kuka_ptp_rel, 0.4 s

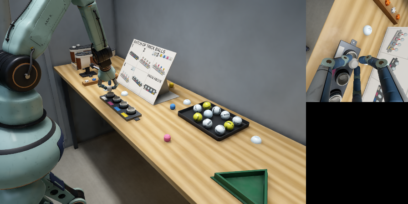R joints -37 30 125 113 14 -87, 335 363 84, 15 48 -86, 95 16 26, 22, tips 0 -22 147, 11 7 144, -19 11 147. Torso joints 286. Base. Camera 147 -823 585, 31 83 -46, 94 -35 0

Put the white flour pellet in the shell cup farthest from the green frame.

PTP_REL {A1 -0.61, A2 3.64, A3 -1.70, A4 7.46, A5 0.67, A6 -7.14}
GRIP(6.9)
